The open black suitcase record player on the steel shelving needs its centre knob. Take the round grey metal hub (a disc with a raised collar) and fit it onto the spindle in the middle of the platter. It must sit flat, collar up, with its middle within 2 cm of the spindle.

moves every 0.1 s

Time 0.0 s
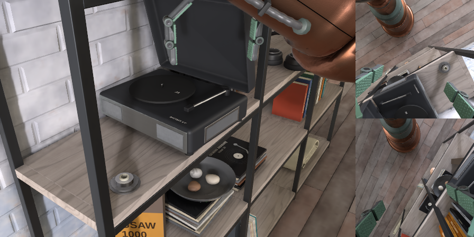C529 R594556458500600500401500487138e679487439 L516557406500600500401500487138e477482326

L500500500500500500460
L501502508503497501460
L503505521507493501460
L504509534512489503460
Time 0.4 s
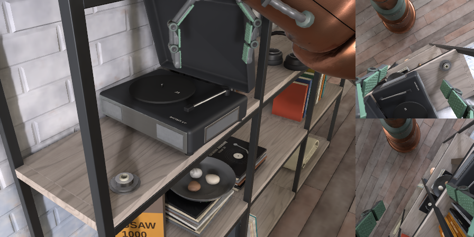C529 R594556458500600500401500487138e679487439 L516558410499600505402500482120e478479327

L504512544516487504460
L503515550518487505460
L501517554520488505500
L498521555521490506500e514487531
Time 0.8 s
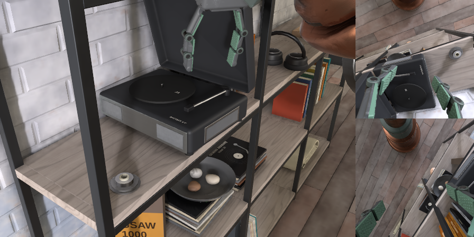C529 R594556458500600500401500487138e679487439 L516563428490597524406498466084e487468335

L495524556522493507500e503503534
L489529550522499507500e490519528
L483533541522504506500e478532517
L476536524521510505500
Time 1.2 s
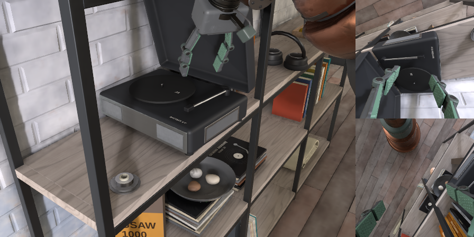C529 R594556458500600500401500487138e679487439 L512574445481587546406498465076e487471346

R500499499 L471537506520513504500
L466538487519514504500
L463537472518513503500
L462535460517510503500
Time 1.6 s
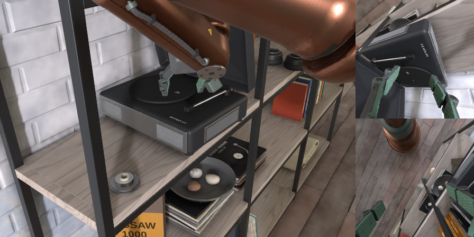C529 R594556458500600500401500487138e679487439 L500587441486574566402500480076e471493333

L464533454515506503500
L466531450514501503500
L468529449513497502500
L469527448512491502500e534574409
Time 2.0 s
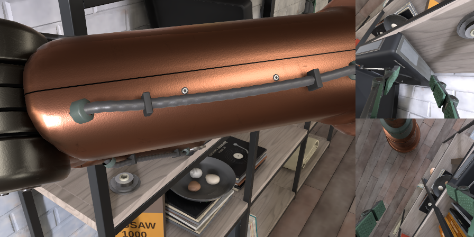C529 R594556458500600500401500487138e679487439 L490597426486562577402500482076e470526297

L469525447510486502500e544568421
L473523450508482503500e547561434
L476520455506479502500e545553450
L481517463503477501500
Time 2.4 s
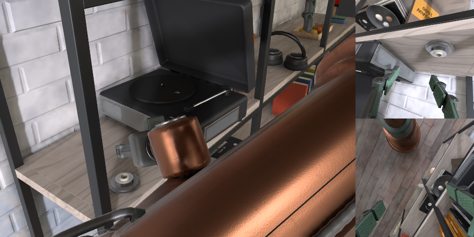C529 R594556457500600500401500487138e679487439 L478606406466553578408500460076e485548272

L485513471500477500500
L489510480497477498500
R500500500 L492508485494478496500e494519518
L495505490494483496500e489511520
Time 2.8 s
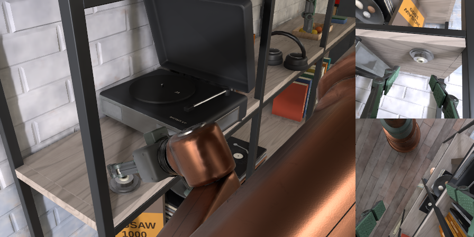C529 R594556458500600500401500487138e679487439 L475610399448556564422501437076e491559270

L498502495496490498500
hold
hold
hold
L500500500
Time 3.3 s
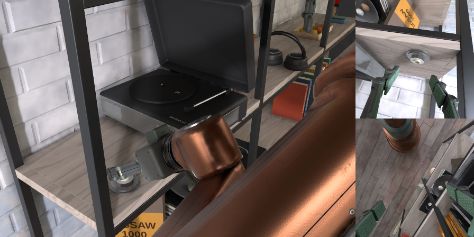C529 R594556457500600500401500487138e679487439 L474610398445558560426500432076e489561274

hold
L499501501
L496507504
L493514507500500499500
L491521510
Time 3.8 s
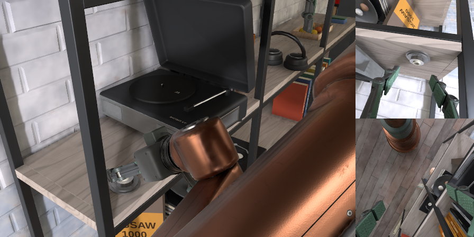C529 R594556457500600500401500487138e679487439 L473612399445559560426500432076e489563275

L492523510500500499482
L494520508e500511507
L496515505e500507505
hold
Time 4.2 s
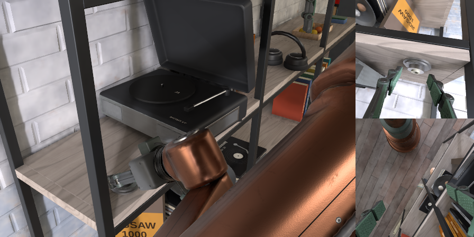C529 R594556458500600500401500487138e679487439 L470620402446559560426501432060e489567277

hold
L500501500
L500500500500500500470
hold
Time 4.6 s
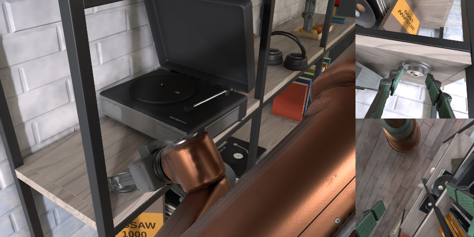C529 R594556458500600500401500487138e679487439 L470621402446559560426501432058e489567278

hold
hold
hold
hold
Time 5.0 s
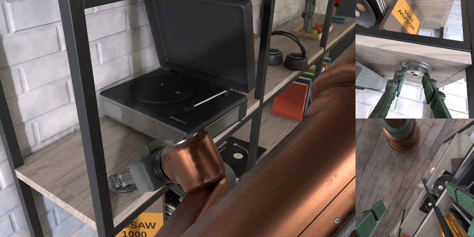C529 R594556458500600500401500487138e679487439 L470621402446559560426501432040e489567278

hold
hold
hold
hold
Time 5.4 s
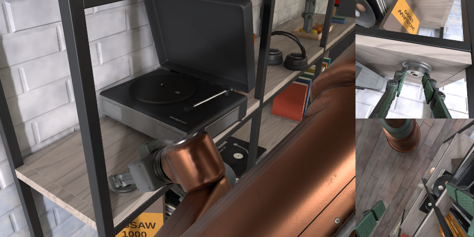C529 R594556458500600500401500487138e679487439 L470621402446559560426501432039e489567278

L501491504500499500500
L502481510500497500500
L503471522500495500500e483505532
L505467533500492500500e478513550
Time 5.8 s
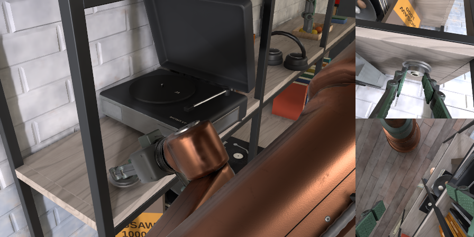C529 R594556457500600500401500487138e679487439 L470616405444559558428501430039e486568282

L507466543500491500500e477519566
L508467549500492500500
L509468552500494500500
L510470553
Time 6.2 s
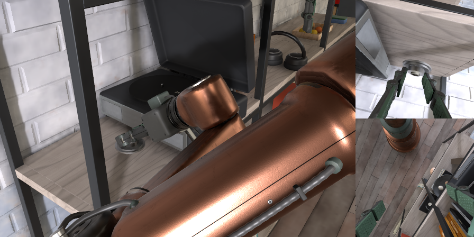C529 R594556458500600500401500487138e679487439 L473604422438559552436501423039e479575306

L512473554500500500500e494511571
L513475555500503500500e495503565
L514478557500507500500
L515480557500511500500
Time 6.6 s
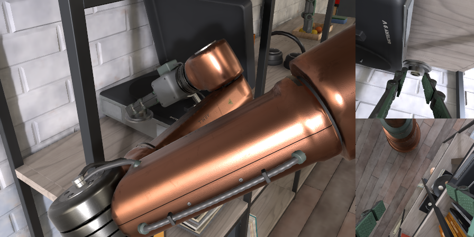C529 R594556458500600500401500487138e679487439 L476596439438559552435500424039e477578330

L516485558501514500500
L517489558501517500500e499493534
L517493559501519500500e499491530
L516496559501520500500e500491528
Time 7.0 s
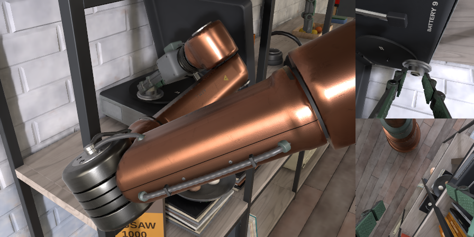C529 R594556458500600500401500487138e679487439 L482591462450559563422500438039e477576345

L515499557501519499500e502493527
L514501553501517499500e504495527
L512502544501513500500e504496523
L509502534501510500500e504498518
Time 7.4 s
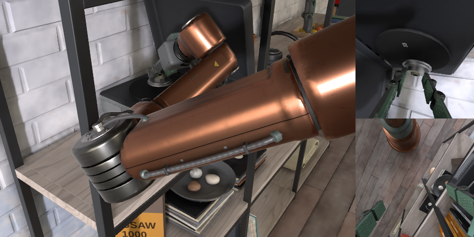C529 R594556458500600500401500487138e679487439 L487591481463559572411500454039e478574355

L505502519
L502501508
hold
hold
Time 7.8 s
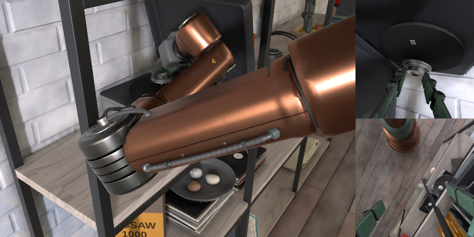C529 R594556458500600500401500487138e679487439 L488591487467559574409500459039e479574357

hold
L500504499
L499509499
L499512499
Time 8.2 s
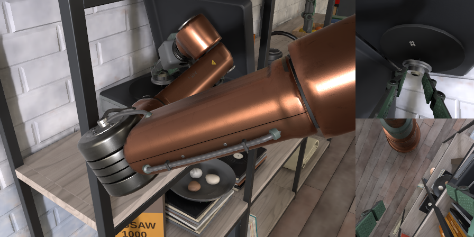C529 R594556458500600500401500487138e679487439 L488593486467559574409501459039e479575357

L499512500
L500510500
L500508500
L500506499
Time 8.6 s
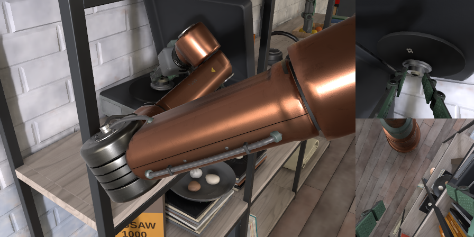C529 R594556458500600500401500487138e679487439 L488597487467559574409501459039e480577356

L500505499
hold
hold
hold
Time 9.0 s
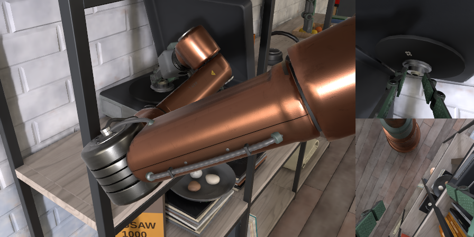C529 R594556458500600500401500487138e679487439 L487598486467559574409501459039e480577356

L501500500500500500540
L501500500500500500540
L500499500500500500540
L500499500500500500537
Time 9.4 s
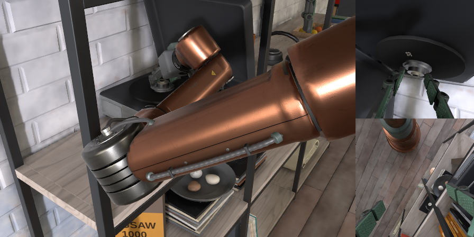C529 R594556458500600500401500487138e679487439 L488598486467559574409501459050e480577356

hold
hold
hold
hold
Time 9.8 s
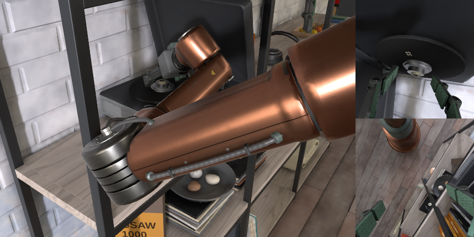C529 R594556458500600500401500487138e679487439 L487598486467559574409501459083e480577356

hold
L500498499
L502494495
L505487488
L511482479
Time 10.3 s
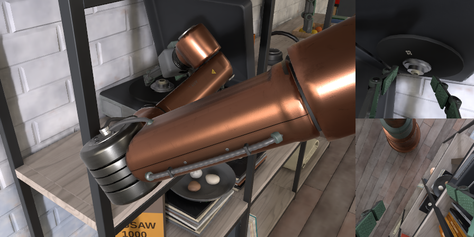C529 R594556458500600500401500487138e679487439 L488597486467559574409501459083e480577355

L516478469500501500500
L518480465499501500500e489489481
L517484466
L513490475
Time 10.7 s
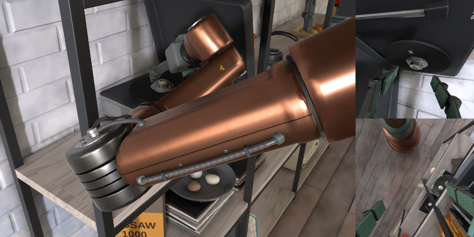C529 R594556457500600500401500487138e679487439 L494590474468559574408500460083e476574349

L507496486
hold
L501500499
hold
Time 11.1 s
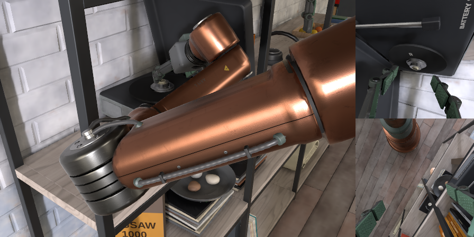C529 R594556458500600500401500487138e679487439 L495589470468559574408500460083e476573347

L501499500
hold
hold
L500499500
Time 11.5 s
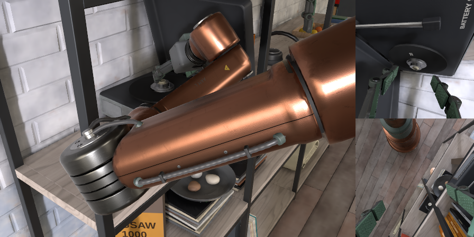C529 R594556458500600500401500487138e679487439 L496588470468559574408500460083e476573347

hold
hold
hold
hold
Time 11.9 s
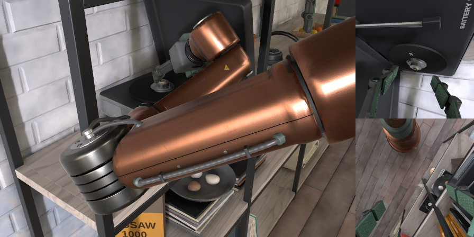C529 R594556458500600500401500487138e679487439 L496588470468559574408500460083e476573347

done
